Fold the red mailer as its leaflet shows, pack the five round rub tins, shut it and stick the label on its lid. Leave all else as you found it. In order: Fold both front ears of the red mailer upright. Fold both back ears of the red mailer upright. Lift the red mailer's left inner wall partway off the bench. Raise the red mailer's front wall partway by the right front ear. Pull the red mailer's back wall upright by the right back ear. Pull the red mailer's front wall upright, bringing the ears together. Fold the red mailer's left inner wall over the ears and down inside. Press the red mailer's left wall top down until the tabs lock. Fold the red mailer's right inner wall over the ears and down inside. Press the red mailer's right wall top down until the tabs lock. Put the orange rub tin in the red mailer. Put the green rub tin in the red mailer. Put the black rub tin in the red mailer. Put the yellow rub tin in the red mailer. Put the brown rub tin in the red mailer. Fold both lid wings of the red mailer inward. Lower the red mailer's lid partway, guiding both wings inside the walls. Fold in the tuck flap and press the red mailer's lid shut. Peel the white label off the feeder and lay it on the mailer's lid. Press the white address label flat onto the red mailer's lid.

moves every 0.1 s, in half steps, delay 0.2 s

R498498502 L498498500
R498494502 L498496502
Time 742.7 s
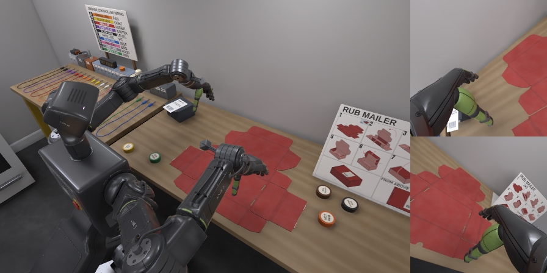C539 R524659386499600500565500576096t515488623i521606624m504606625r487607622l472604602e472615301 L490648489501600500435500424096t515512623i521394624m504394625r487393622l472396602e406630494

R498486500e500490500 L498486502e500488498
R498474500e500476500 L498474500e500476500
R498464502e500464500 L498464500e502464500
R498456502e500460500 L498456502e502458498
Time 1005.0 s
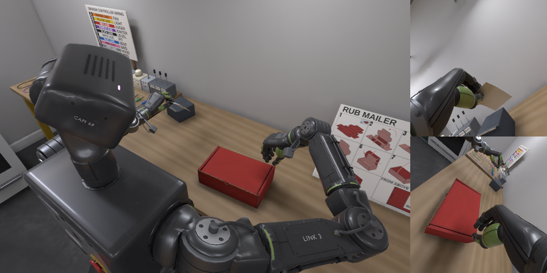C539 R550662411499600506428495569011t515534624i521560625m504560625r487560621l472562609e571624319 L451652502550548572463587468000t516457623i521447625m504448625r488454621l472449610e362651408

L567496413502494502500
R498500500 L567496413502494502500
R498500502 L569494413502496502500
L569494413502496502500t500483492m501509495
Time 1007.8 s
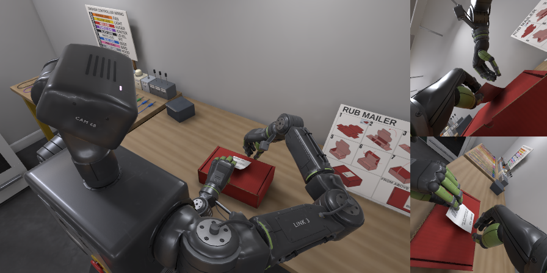C539 R533666424498600506427495568011t515534624i521560625m504560625r487560621l472562609e566626332 L516669413531548582465586463000t516457623i521447625m505448625r488454621l472449610e418680382

R479516502
Lt501483493m499510495
R498498500
hold
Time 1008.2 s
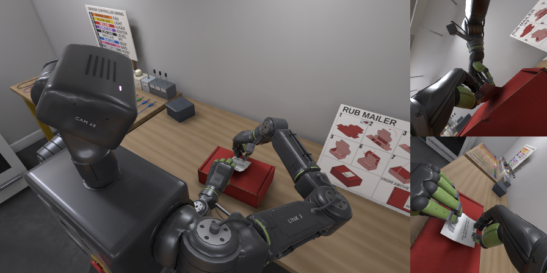C539 R525671427498600506427495568011t515534624i521560625m504560625r487560621l472562609e563629336 L516670412530548583465586463000t515457623i521447625m505448625r488454621l472449610e418680382

Lm501508496
hold
L496498501
R498498500
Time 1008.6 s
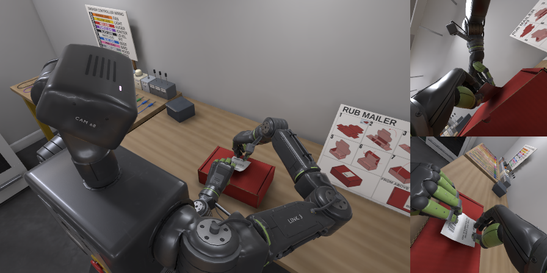C539 R525671427498600506427495568011t515534624i521560625m504560625r487560621l472562609e563629336 L516670412530548582465586463000t515458623i521447625m503449625r488454621l472449610e418680382

L496500501
hold
hold
R496516497
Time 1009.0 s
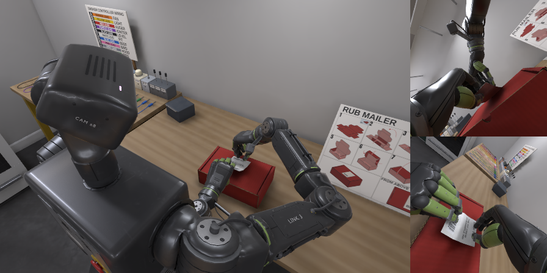C539 R525671427498600506427494568011t515534624i521560625m504560625r487560621l472562609e563629336 L515670412531548582465586463000t515458623i521447625m503449625r488454621l472449610e417680382

R496534497
R496536497
R498522500
R496516497500500498500
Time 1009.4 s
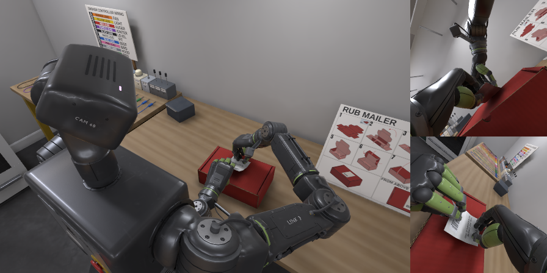C539 R525676426498600506427495568011t515534624i521560625m504560625r487560621l472562609e562631336 L515670413530548582465586463000t515458623i521447625m503449625r488454621l472449610e417680382

hold
hold
R498514500
Lt500487495i499510496m501507496
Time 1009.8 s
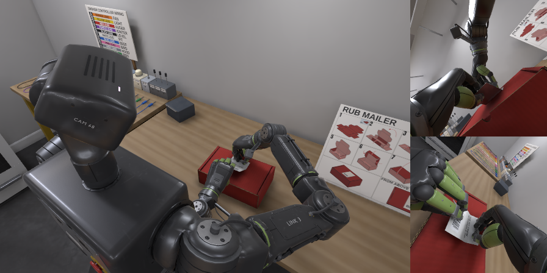C539 R525676426499600507427495568011t515534624i521560625m504560625r487560621l472562609e562632336 L515670412530548583465586463000t515458623i521447625m503449625r488454621l472449610e417680382

Lt500496499i500503499m501502499
Lt500501500i500499500m500499500r500499500l500499500
Rt499499501 Lt500503500i500497500m500497500r500496500l500496500
Lt500505500i500495500m499495500r500494500l500495500
Lt500516500i500486500m500486500r500482501l500481500
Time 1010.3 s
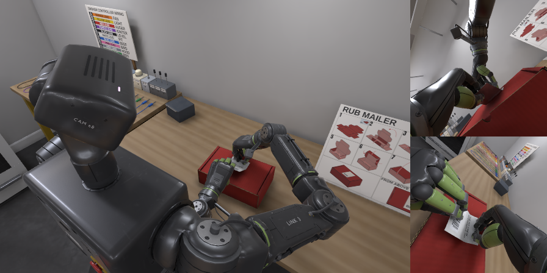C539 R525676427499600507427495568011t516534624i521560625m504560625r487560621l472562609e562632336 L515670412530548583465586463000t515459624i521446625m503448626r488454621l472449610e417680382

Lt499518500m501489499r500484501
Lt499517500i500492501m501490500r500490500
Rt499499501 Lt498511500r499493500
hold
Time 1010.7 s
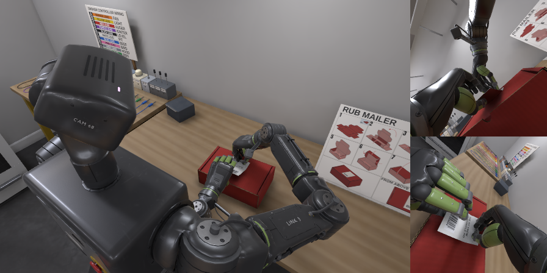C539 R525676427499600507427495568010t515535624i521560625m504560625r487560621l472562609e562632336 L515670412531548582465586463026t517475624i521433625m503435625r488437621l472431610e417680382

Lt497503500
L496498499t497501500
Rt498498500 Lt496499500r500499500
L494498497t496498500
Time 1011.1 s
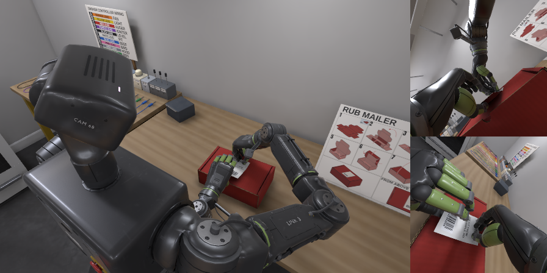C539 R525676427499600507427495568010t515535625i521560625m504560625r487560621l472562609e562631336 L516670412531547583465586463036t517482624i521432626m504432625r487431621l472429610e417680382

Lt496497500
L493498495t496497500
L493498495t497497500
L491498492t497497500
